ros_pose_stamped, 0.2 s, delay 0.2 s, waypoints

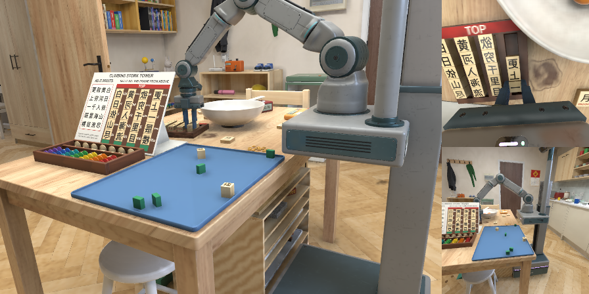R 645 -5 42, 1 0 -100, -98 -20 -1, 23. Base. Camera -159 1058 334, 51 -81 -28, -85 -52 -5
pose: {position: {x: 0.6451, y: -0.0052, z: 0.0421}, orientation: {x: -0.776, y: 0.631, z: -0.004, w: 0.000}}
gripper: {position: 0.0230}
base: {forward: 0.0000, left: 0.0000, turn_left: 0.000}

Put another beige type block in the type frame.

pose: {position: {x: 0.6480, y: -0.0183, z: 0.0427}, orientation: {x: -0.773, y: 0.634, z: -0.005, w: 0.000}}
gripper: {position: 0.0131}
base: {forward: 0.0000, left: 0.0001, turn_left: 0.000}
